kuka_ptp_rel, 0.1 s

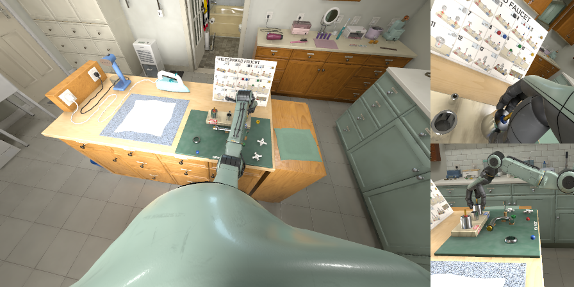R joints 25 37 77 -12 -79 18, 731 -324 84, 0 0 -100, 72 -70 0, 44, tips 20 24 149, 31 87 150, 8 87 149, -14 51 68. Torso joints 654. Camera 100 -13 762, 55 -10 -83, -18 -98 0

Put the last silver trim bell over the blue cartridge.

PTP_REL {A1 0.01, A2 0.18, A3 0.57, A4 0.04, A5 -0.73, A6 -0.17}
GRIP(46.0)
SET_thumb({thumb_x 0.0, thumb_y -1.5, thumb_z -0.1})
SET_index({index_x 0.0, index_y 1.4, index_z -0.1})
SET_middle({middle_x 0.0, middle_y 1.4, middle_z -0.1})
